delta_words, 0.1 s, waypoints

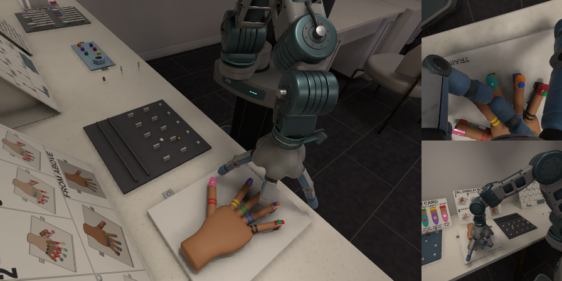R 169 461 319, 0 100 0, -36 0 -93, 2, tips 0 -11 127, 109 0 150, 0 11 128, -108 0 150. Base. Camera 510, 6 70 71, 100 -9 0

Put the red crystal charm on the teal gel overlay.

R down 3 close 2t500502498i499500500m500496496r500500500 B500500500
